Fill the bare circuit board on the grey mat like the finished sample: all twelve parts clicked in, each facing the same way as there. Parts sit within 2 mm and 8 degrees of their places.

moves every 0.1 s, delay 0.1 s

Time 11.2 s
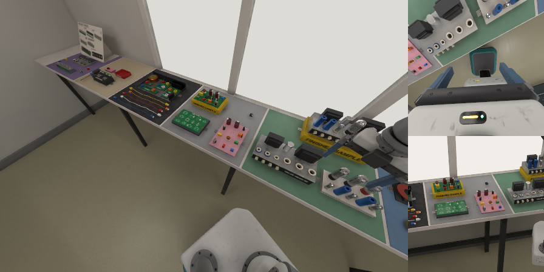C553 R603597295500600500558500419110e547511226 E554553

hold
B500500503
B500500510
B500500522
B500500538
R499500501 B500500553
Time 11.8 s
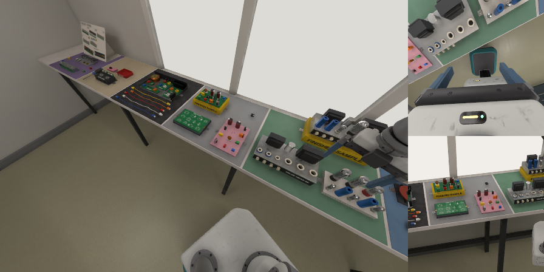C553 R603597295500600500558500419110e547511226 E554553

B500500566
B501501578
R499500500 B501501591
B501501601
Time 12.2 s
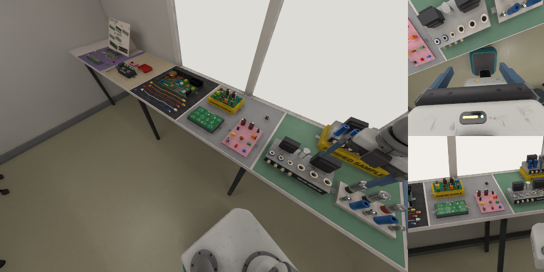C553 R603597296500600500558500419110e547511226 E554553

B501501609
B501503614
R500500502500499500500 B501503619
B500502621
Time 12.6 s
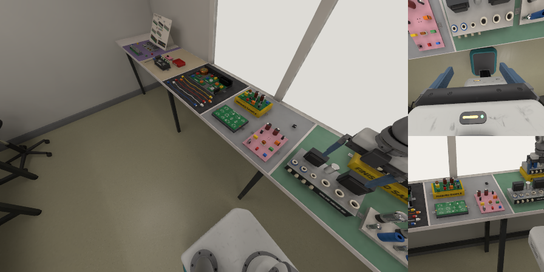C553 R603597295500600500558500419110e547511226 E554553

B501504621
B502506615
R500502504 B499503608
B498503603
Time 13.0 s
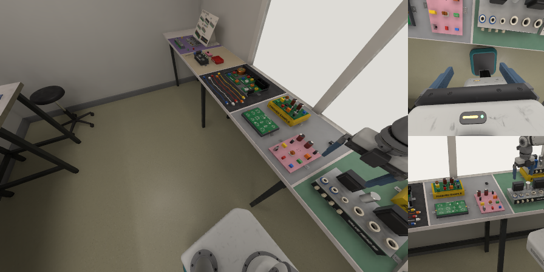C553 R603598295499600499559500419110e547511225 E554553

B501507589
R501503506 B500506578
B498503567
B499506555
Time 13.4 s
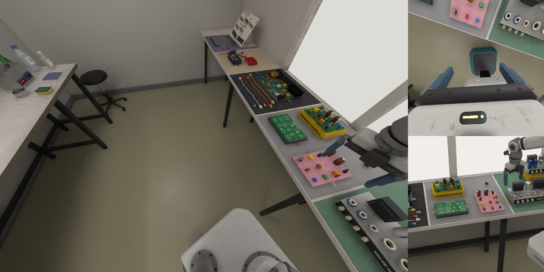C553 R603597296500600500559500419110e547511226 E554553

R501501503 B499507543
B498505532
R500498496501501500500 B502506521
R500500500500501500500 B511507513
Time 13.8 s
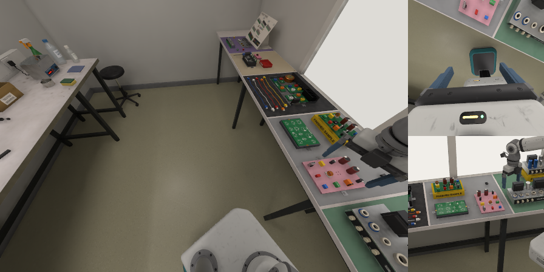C553 R603597296500600500559500419110e547511227 E554553

R502501502 B523506506
B535505498
B544504488
B548503486
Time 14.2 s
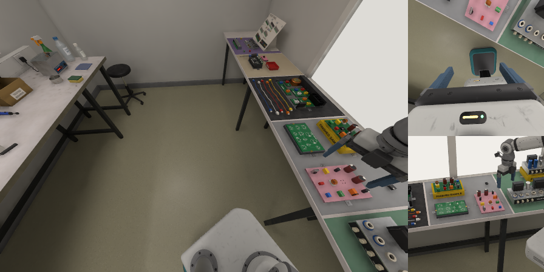C553 R603597295500600500558500419110e546511226 E554553

R501501501 B548502485
B543502485
B535501485
B524501486
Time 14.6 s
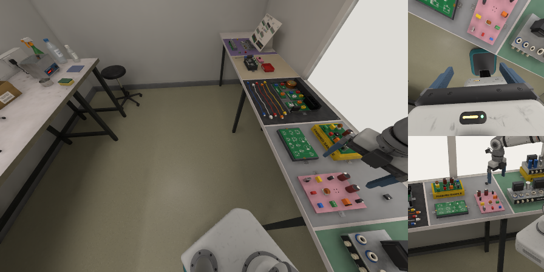C553 R603597295500600500558500419110e545511225 E554553

hold
hold
hold
hold
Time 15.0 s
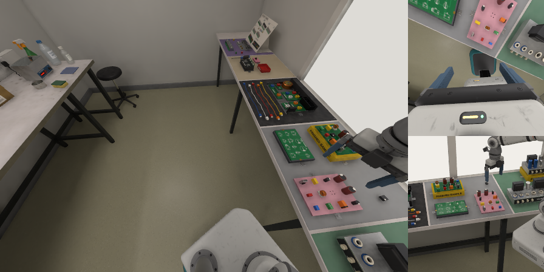C553 R603597295500600500558500419110e547511227 E554553

hold
hold
hold
hold
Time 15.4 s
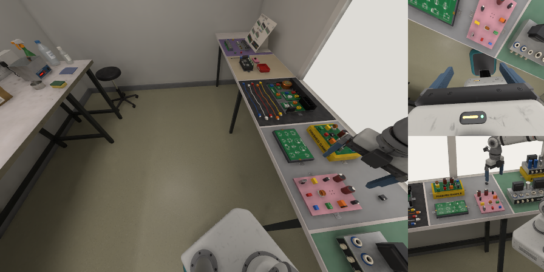C553 R603597295500600500558500419110e547511226 E554553

hold
B500500500 E497500
E481500
E451500
E415500
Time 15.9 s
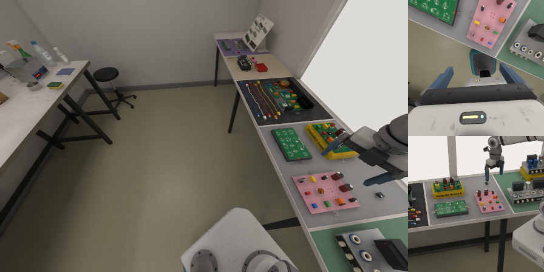C553 R601597299500600500560500420110e547511228 E553553

E383500
E362500
E357500
E367500
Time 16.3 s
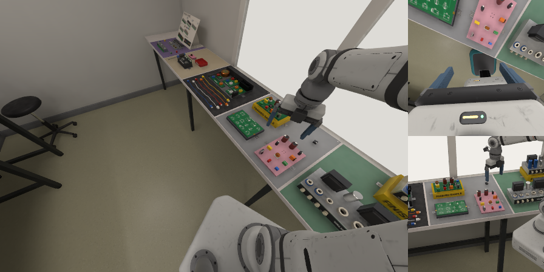C553 R562597339500600500589500455110e545511252 E527553

E392500
E429500
hold
hold
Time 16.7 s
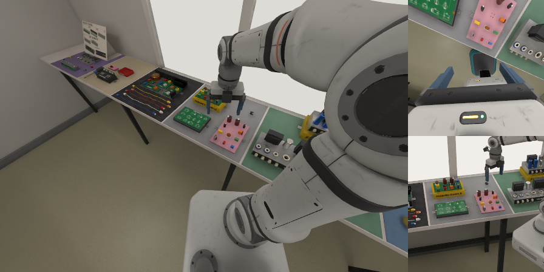C553 R512597357500600500600500497110e533511271 E502553

hold
hold
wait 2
R504500501500501500460
R510504502500503500460
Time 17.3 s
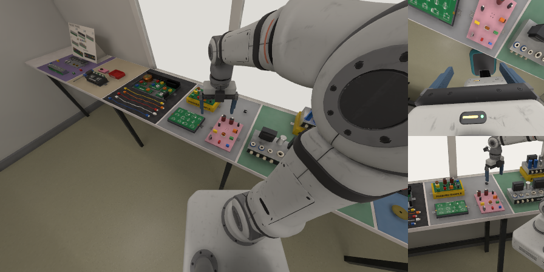C553 R508597358500600500600500500110e532511272 E500553

R518520503500508500460
R524539504500513500500
R527555505500517500460
R527561506500519500460
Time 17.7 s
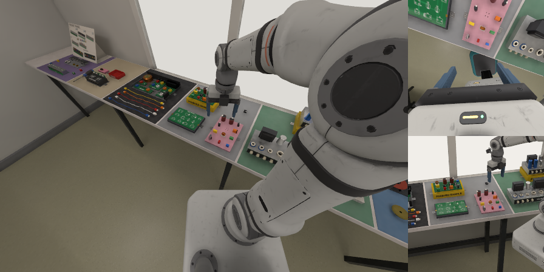C553 R514605359500600500599500490091e531511275 E500553

R524564505500520499460
R521564504501519499460
R517561503501516500463
R514556502501513500500
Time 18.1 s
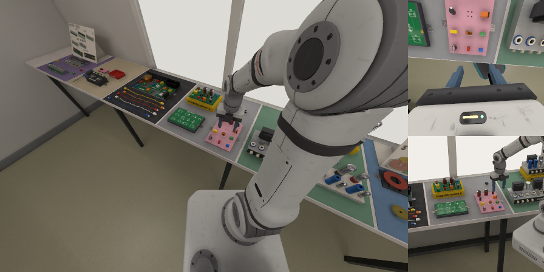C553 R524630361500600499593500464055e531513289 E500553

R509544502500509500500
R504532501
R501519500
R500511499
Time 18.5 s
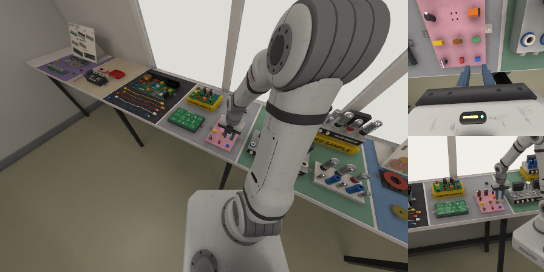C553 R528649361500600499588500452027e531517303 E500553

R500504500
R500501500
hold
hold
hold
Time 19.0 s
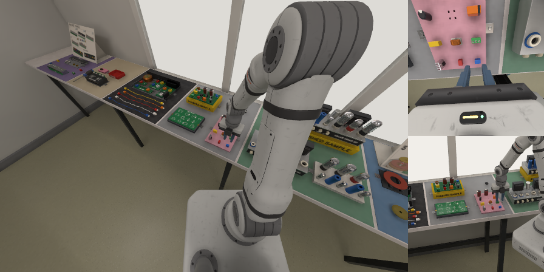C553 R528652361500600500588500452027e531518306 E500553

R502508498500501500500
R503517496501502500500
R502522497
R501521499
R500520499
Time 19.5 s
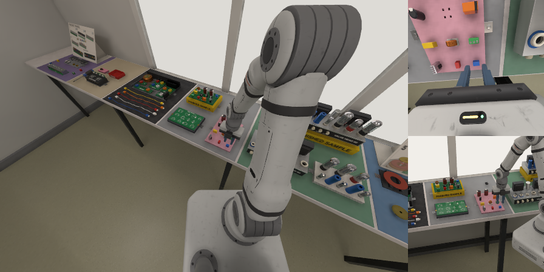C553 R529657360500600501587500450027e531520310 E500553

R500519500
R500514500
R500508500500500500473
hold
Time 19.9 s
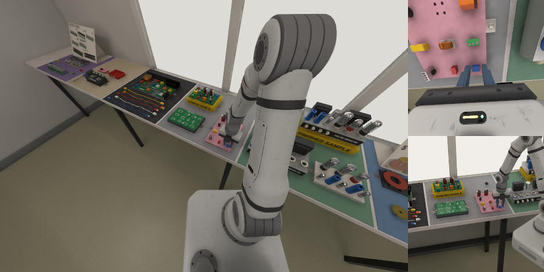C553 R529664360500600500587500450027e531523316 E500553

hold
R500500500
hold
hold
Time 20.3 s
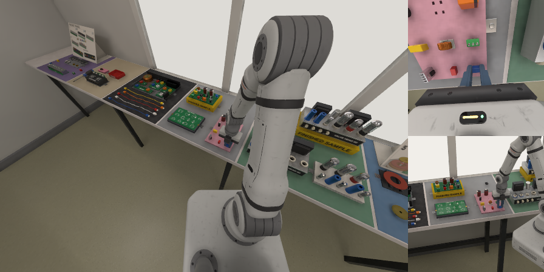C553 R529665360500600501587500450017e531523317 E500553

R500498500
R500491500
R498482502
R488477515
R475477531
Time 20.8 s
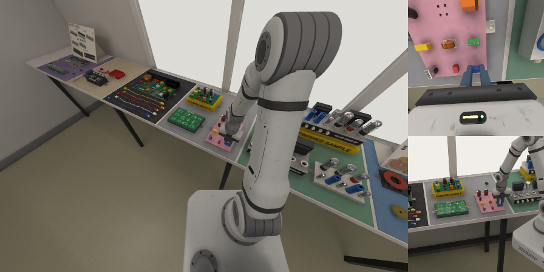C553 R529660361500600501587500450017e531522314 E500553

R465482545
R460488551
R459492553
R458495554
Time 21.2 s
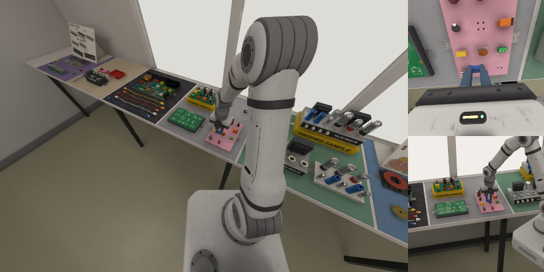C553 R515654379500600500587500450017e525524317 E500553

R458497554
R458499553
R460501550
R464503545
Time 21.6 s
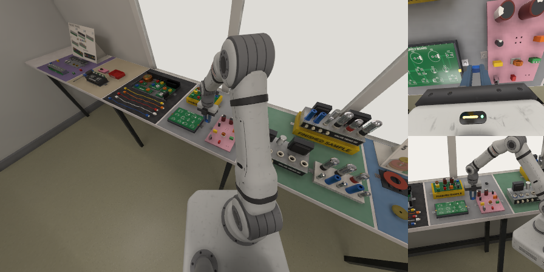C553 R498653400500600500587500450017e517533329 E500553

R474506533
R483509522
R493509510
R498507504
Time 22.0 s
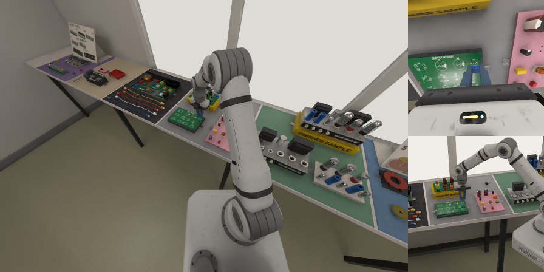C553 R488656412500600500587500450017e511543339 E500553

R500504500
hold
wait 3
R500502499
R500505499500499500500
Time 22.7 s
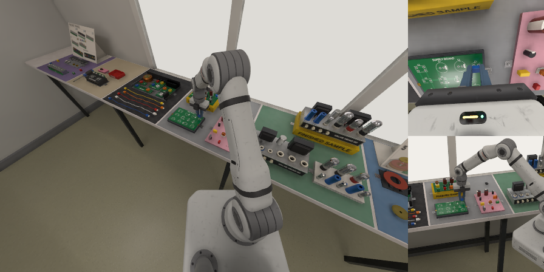C553 R488657413500600500587500450017e511544340 E500553

R500506499
R500506499
R500506499
R500508500
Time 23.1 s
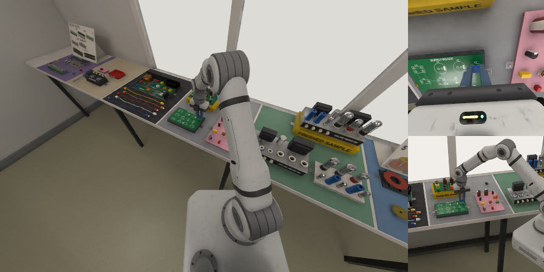C553 R488659412500600500587500451017e510545340 E500553

R500511500
R500514500
R500519500
R500521500499500499500
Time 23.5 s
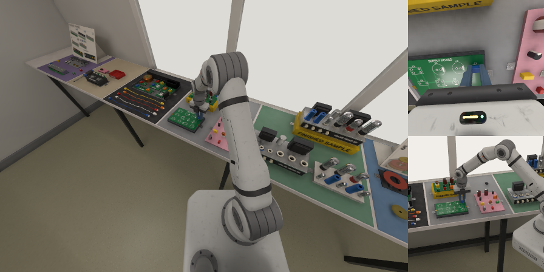C553 R488662413500600501587501451017e510546342 E500553

R500521500
R500519500
R500512500
R500503500
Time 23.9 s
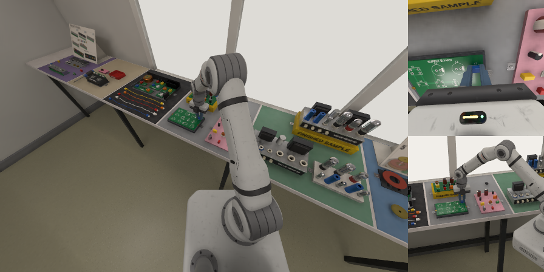C553 R488662414500600501587500451017e509547343 E500553

R500500500
R500499500
hold
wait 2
R500499500500500500510
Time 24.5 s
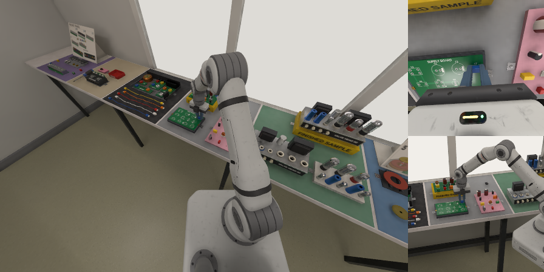C553 R488662412500600500587500451017e510546341 E500553

R500499500500500500506
hold
hold
R500495500
R500486500
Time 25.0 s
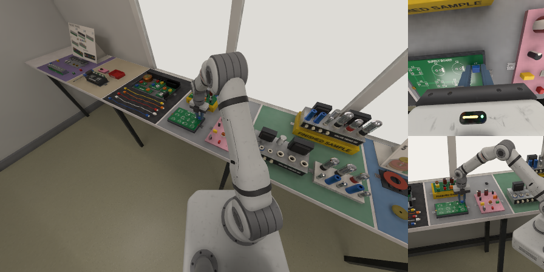C553 R488662412500600500587500451023e510546341 E500553

R507478501
R519473504500499500500
R536477509500498500507
R551487514500498500500
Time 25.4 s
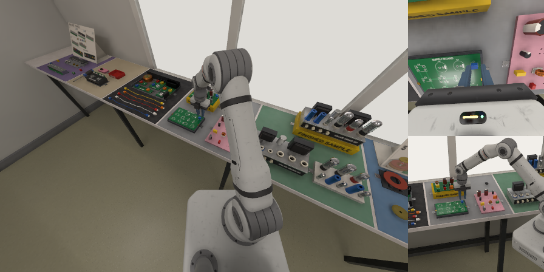C553 R491654413500600500587500451023e512543339 E500553

R560496516500498500500
R563499517500497500500
R563500517500497500500
R564501516500497499500
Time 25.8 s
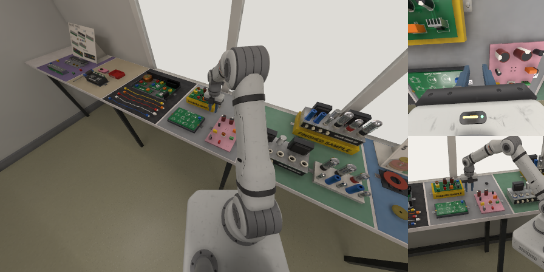C553 R513651419500600500589500455030e523542341 E500553

R564503517500497499500
R563504517500497499500
R563505516500497500500
R563506516500497500500
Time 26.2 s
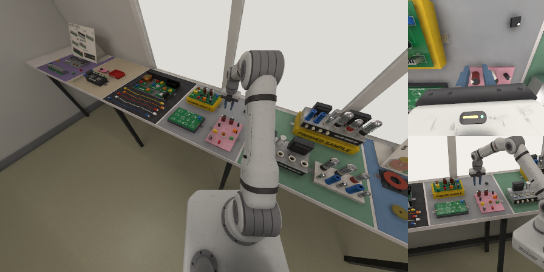C553 R538652426500600500591500458030e535546345 E500553

R560509515500497500500
R554512515500497499500
R542515511
R526516507
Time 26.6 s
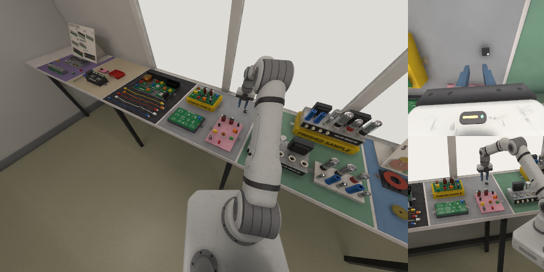C553 R562655432500600500593500462030e547555350 E500553

R512515503
R504511501
R501506501
hold
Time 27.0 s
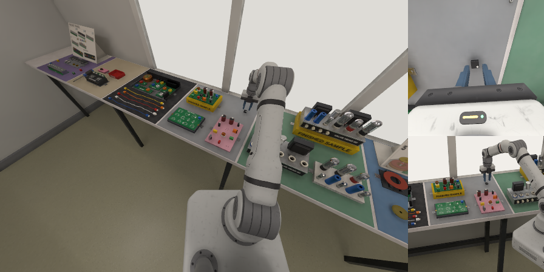C553 R569661434500600500593500463030e551560353 E500553

hold
hold
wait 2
R499508500
R498514500
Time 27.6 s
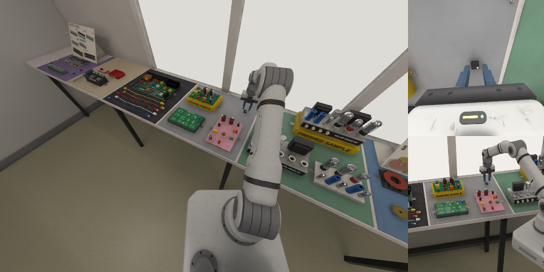C553 R569662434500600500593500463030e551561353 E500553

R498515500
R499509500500500501471
R500504500
hold
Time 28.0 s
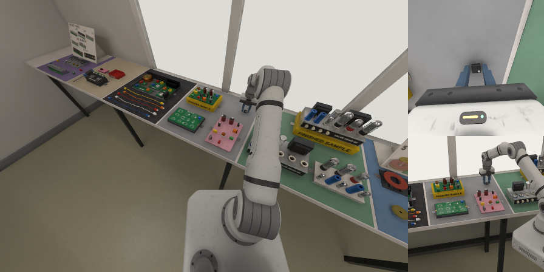C553 R569667434500600500593500463029e551563354 E500553

hold
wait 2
R500498500
R500492499
R497484499
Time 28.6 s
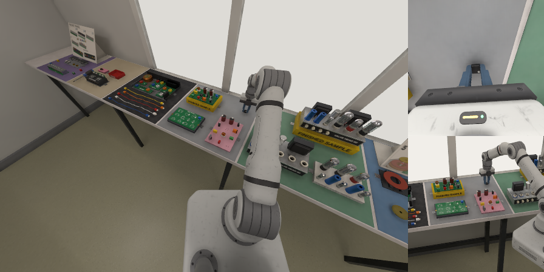C553 R569667434500600500593500463020e551563354 E500553

R483479497
R465479494500501500500
R449484491500502499500
R441488490500502500500
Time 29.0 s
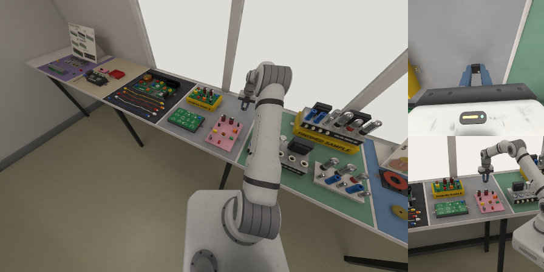C553 R562660433500600500593500462020e548558352 E500553

R438492489500502500500
R437494489500502501500
R437496489500502500500
R437497489500502500500
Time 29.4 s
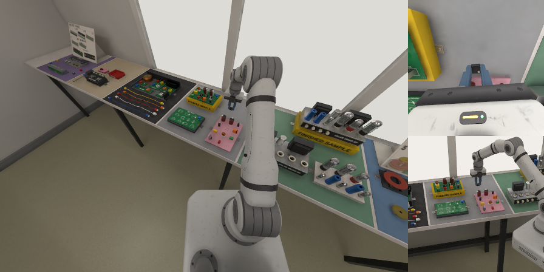C553 R538656429500600500591500460020e535551348 E500553

R437497489500502500500
R437497489500502501500
R438498489500502501500
R438499489500502501500
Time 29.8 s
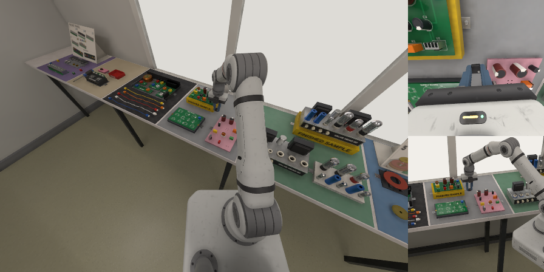C553 R513655425501600500590500457020e523548346 E500553

R437500489500502500500
R437500489500503500500
R437501489
R439501490500502501500
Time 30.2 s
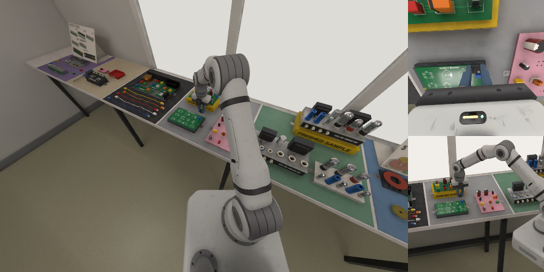C553 R488655420501600500589500454020e510548343 E500553

R443502490500502501500
R450502492500502501500
R464506494
R478508496
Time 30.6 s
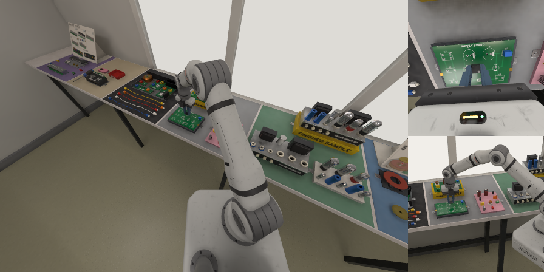C553 R465656417500600500587500452020e499552342 E500553

R490508498
R497506499
R500503500
hold
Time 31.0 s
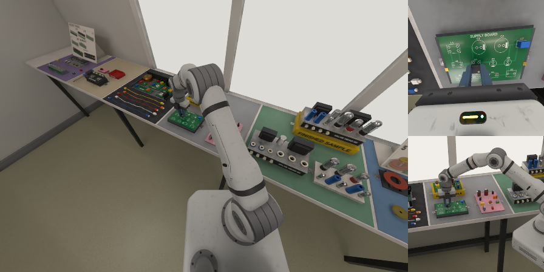C553 R459659416500600500587500451020e496555343 E500553

hold
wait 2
R500502500
R501505500
R501507500
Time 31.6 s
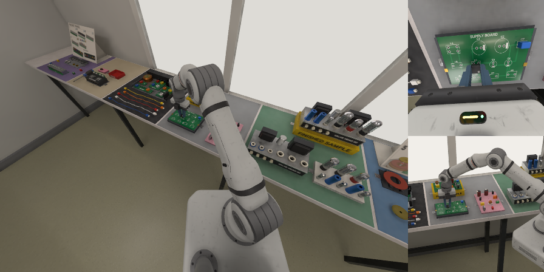C553 R459659416500600500587500451020e496555343 E500553

R501508500
R500510500
R500514500
R500517500
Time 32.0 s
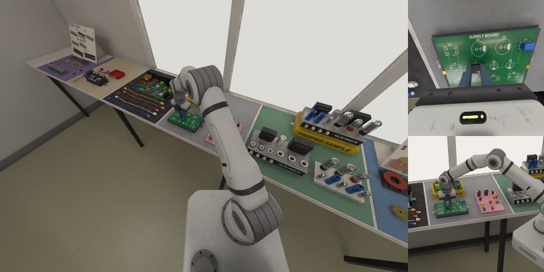C553 R459662416500600500587500451020e495556344 E500553

R500522500
R500523500
R500521500
R500513500
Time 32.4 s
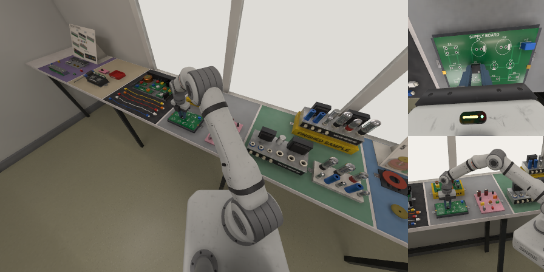C553 R459662417499600501587501451020e494557346 E500553

R500504500
R500500500
R500499500
R500498500
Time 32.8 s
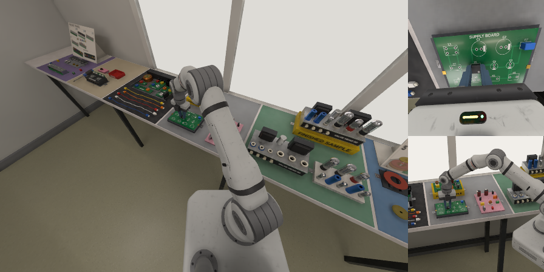C553 R459662416500600500587500451020e495556343 E500553

hold
hold
R500498500500500499510
R500498500500500499506
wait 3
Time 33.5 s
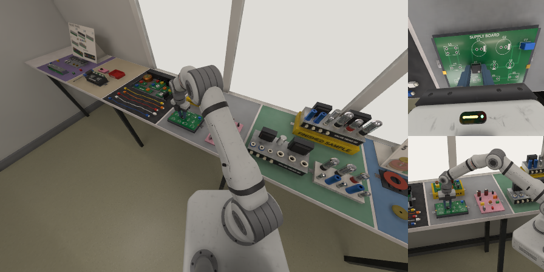C553 R459662416500600500587500451026e495556343 E500553

hold
R500496500
R500488500
R509484493
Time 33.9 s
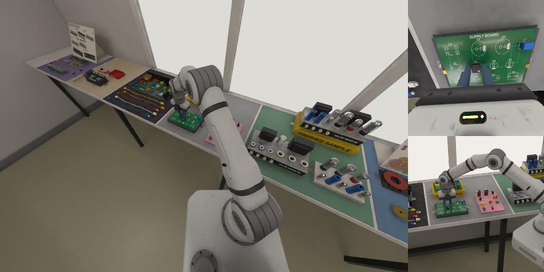C553 R459661416500600500587500451026e495556343 E500553

R524486480
R539491468500500500496
R547494461
R549497458
